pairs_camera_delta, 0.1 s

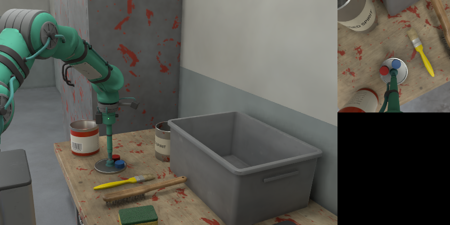R -205 187 1203, -3 95 31, 12 31 -94, 0. Camera 1468, 3 -95 -31

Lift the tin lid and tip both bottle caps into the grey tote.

position x=+0 y=-6 z=-2
